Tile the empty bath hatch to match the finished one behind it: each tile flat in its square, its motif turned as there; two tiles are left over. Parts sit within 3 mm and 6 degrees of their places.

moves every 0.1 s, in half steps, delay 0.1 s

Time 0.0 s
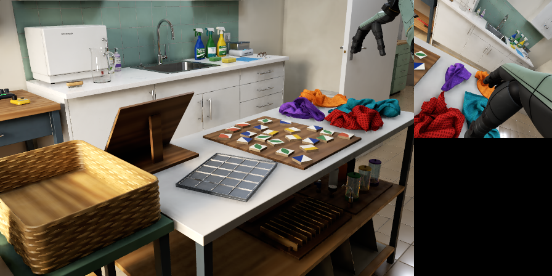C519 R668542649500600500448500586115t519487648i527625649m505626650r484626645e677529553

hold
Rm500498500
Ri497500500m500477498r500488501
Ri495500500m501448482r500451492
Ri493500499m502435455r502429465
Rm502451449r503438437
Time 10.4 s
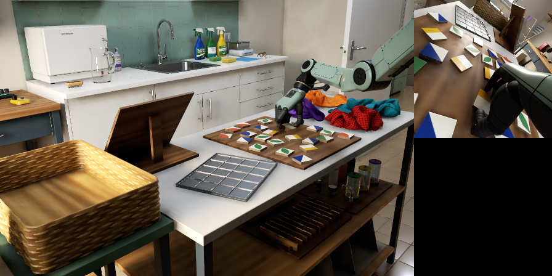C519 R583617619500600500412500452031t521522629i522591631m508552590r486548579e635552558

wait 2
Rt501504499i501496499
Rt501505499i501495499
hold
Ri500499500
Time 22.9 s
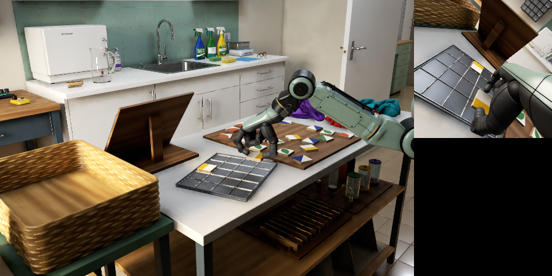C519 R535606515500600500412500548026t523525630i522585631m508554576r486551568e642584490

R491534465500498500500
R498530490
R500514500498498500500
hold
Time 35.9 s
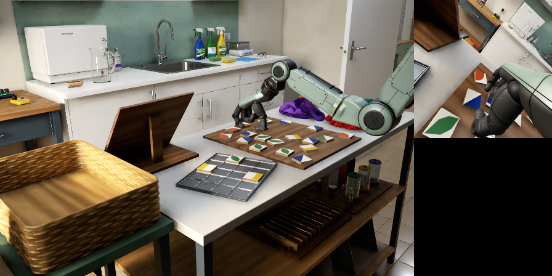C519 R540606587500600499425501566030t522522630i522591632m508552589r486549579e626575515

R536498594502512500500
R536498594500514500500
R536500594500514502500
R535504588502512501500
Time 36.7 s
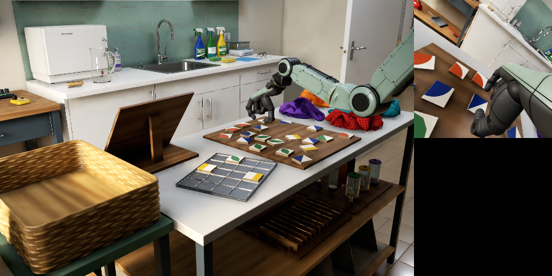C519 R554609623500600499437501577030t522522630i522591632m508552589r486549579e626567534

hold
hold
R500510500
R500520500
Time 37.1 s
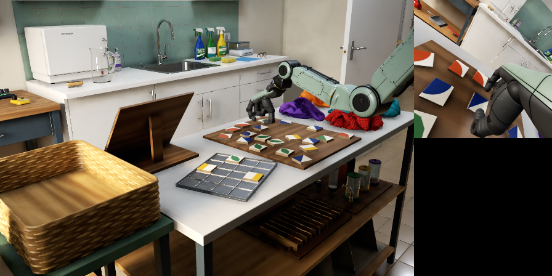C519 R554611623500600500437500578030t522522630i522591632m508552589r486549579e626567534

R500524498
R500520498
R500516498
R500510500
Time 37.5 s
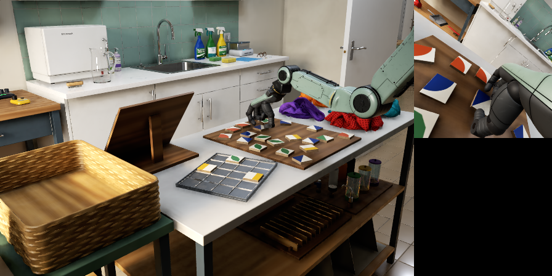C519 R554616623500600500437500578030t522522630i522591632m508552589r486549579e626568533

R500506500
hold
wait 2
Rt500503498i500497498
Rt501504498i501495498
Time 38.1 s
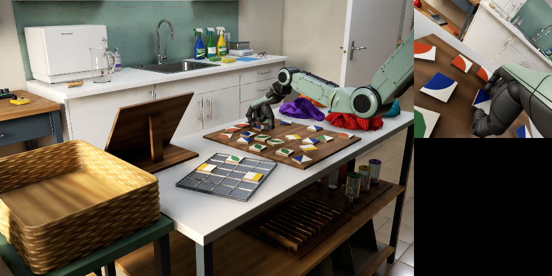C519 R554617623500600500437500578030t522522630i522591632m508552589r486549579e626568533

hold
Ri500496500
Rt499500500i500499500
Rt500502499i500498499m500500499
Rt500505499i501496499m500500496r500500497
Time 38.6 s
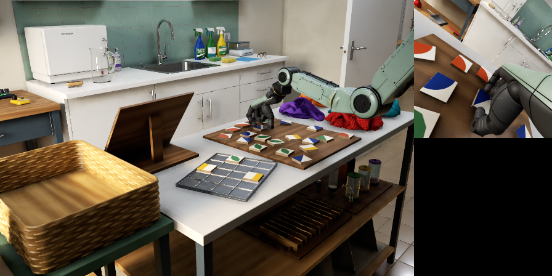C519 R554617623500600500437500578025t522525629i522586630m508552589r486549579e626568533

Rt501506498i501495498
R500490500t500506499m500500496r500500496
R500472498i501493498m500500496r500500497
R489456482500498500500m500500496r500500497
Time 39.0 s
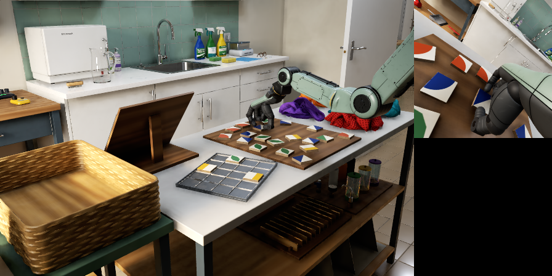C519 R554616623500600500437500578025t522526629i522587630m508552585r486549576e626568533

R474450455500494500500t500506498m500500496r500500497
R461460429500492500500m500500496r500501497
R453480413500492498500
R447496406500490498500m500500497r500501497
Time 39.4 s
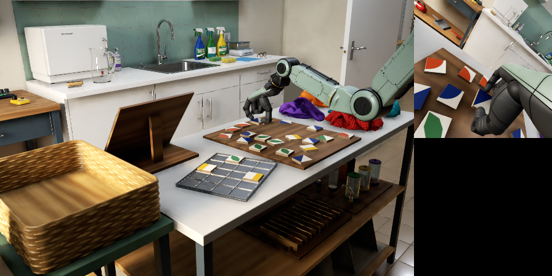C519 R549606614499600500434499575025t522526629i523587630m508553580r486549572e625569529

R447500406500490500500m500501497r500501497
R449500406498492500500
R449500406498492500500r500501498
R447500406498490500500
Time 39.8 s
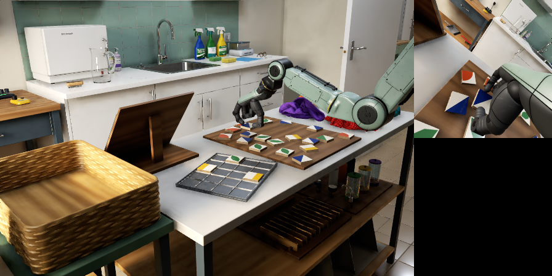C519 R537606593500600501429500571025t522526629i523587630m508553576r486550569e623573519

R447500406500490500500
R447500406500490500500
R449500406498492500500
R449500406498492500500
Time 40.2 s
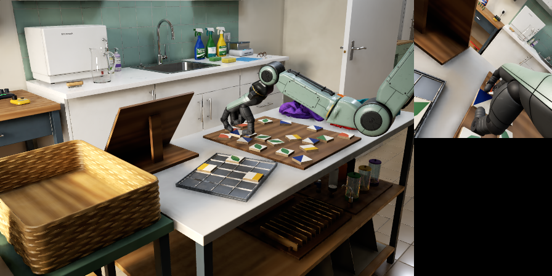C519 R525606572500600501424499565025t522526629i523587630m508554576r486551568e621574511

R449500406498490500500
R447500406498490500500
R448498408500492500500
R449498406500492500500
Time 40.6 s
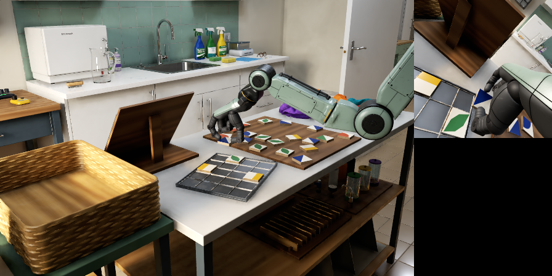C519 R514606550500600500420500560025t522526629i523587630m508554576r486551568e616574504

R449498406498490500500
R449500406498490500500
R449500406500490500500
R447498406500490500500
